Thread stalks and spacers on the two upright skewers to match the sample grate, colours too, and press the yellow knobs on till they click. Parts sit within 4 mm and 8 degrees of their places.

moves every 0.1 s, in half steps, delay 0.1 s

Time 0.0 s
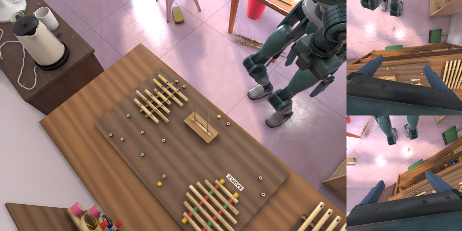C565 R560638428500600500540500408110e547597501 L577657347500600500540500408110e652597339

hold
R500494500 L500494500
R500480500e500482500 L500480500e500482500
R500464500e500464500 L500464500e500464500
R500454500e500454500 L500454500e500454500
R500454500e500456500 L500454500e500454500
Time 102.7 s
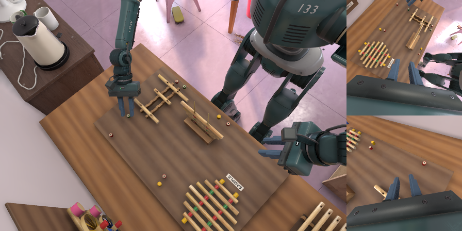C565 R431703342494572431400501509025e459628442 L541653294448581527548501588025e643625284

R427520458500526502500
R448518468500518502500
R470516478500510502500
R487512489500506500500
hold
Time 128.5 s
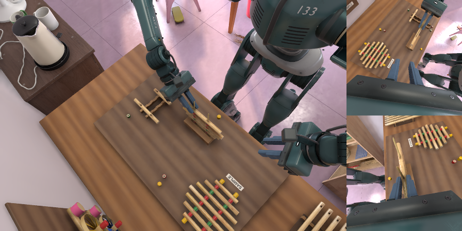C565 R498688339548571449428499431013e460623438 L541653294448581528548501588025e642627284

hold
hold
R500500500500500500512
hold
hold
hold
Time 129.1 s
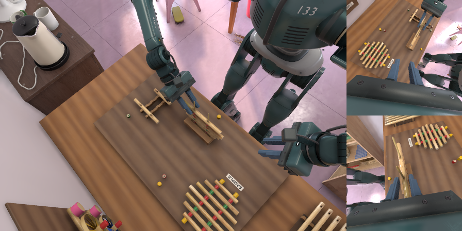C565 R498688339548571449427499431025e460623438 L541653294448581528548501588025e642627284

R500498502
R496490506
R489478513
R474466530
R456460547498498498500
R439468555496500496500
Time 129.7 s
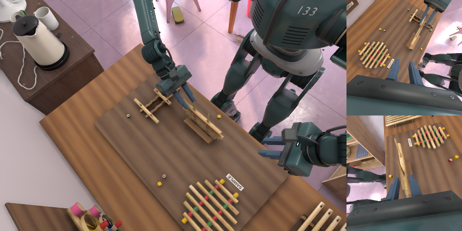C565 R494682344548571448428499431025e460622443 L541653294448581528548501588025e642627284

R427484556
R420502544500506498500
R416516525500512500500e504512524
R411532509502516500500e500508502
R406542497502518502500
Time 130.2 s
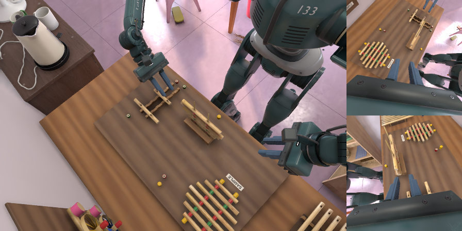C565 R473681355546569445424499435025e461626457 L541653294448581528548501588025e642627284

R406548491502518502500
R406550491502516502500
R406550493502514502500
R406552497502512502500
R410552499502510502500
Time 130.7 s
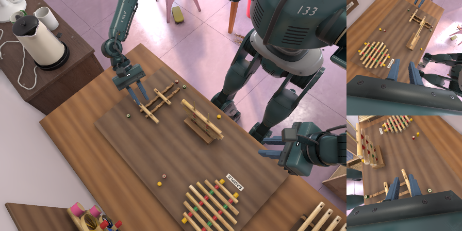C565 R448694353537571440415499447025e460632451 L541653294448581528548501588025e642627284

R416552501502510502500
R430546500
R446542500500504500500
R466532497500504500500
R484524497
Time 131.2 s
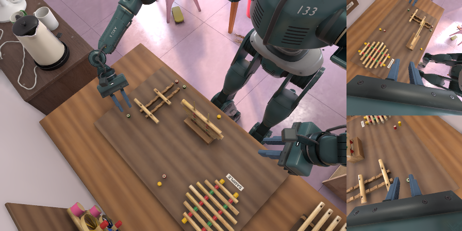C565 R430707352534571438412500452025e460641439 L541653294448581528548501588025e642627284

hold
R498502500
hold
hold
hold
R502512496
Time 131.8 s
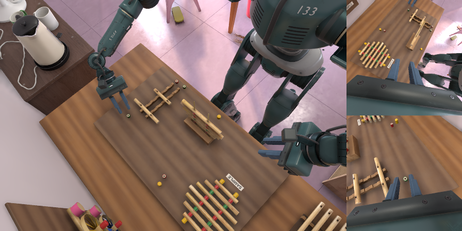C565 R428709352533571438412500453025e460644436 L541653294448581528548501588025e642627284

R505526490
R507534487
R505534486
R505526490500500502500
R502516494
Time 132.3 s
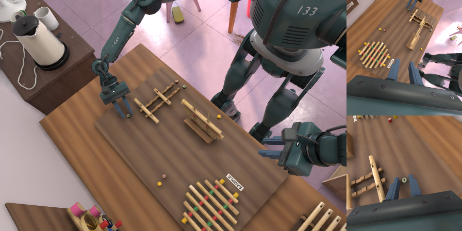C565 R430716349533571438412500453025e461647433 L541653294448581528548501588025e642627284

hold
R500502500
hold
hold
R500500500500500500475
hold
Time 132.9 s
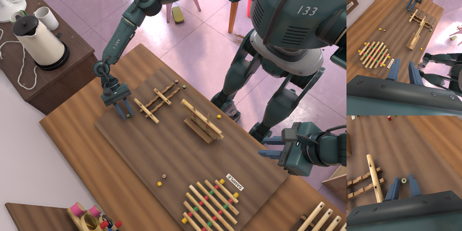C565 R430717349532571438412499453025e461649432 L541653294448581528548501588025e642627284

hold
hold
hold
R500496500
R502492502
R502484504
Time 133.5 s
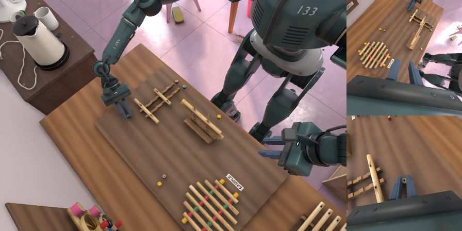C565 R430717349532571438412499453012e461649432 L541653294448581528548501588025e642627284

R504476506e493478513
R518456505e491458531
R538436505
R558426501
R575428492
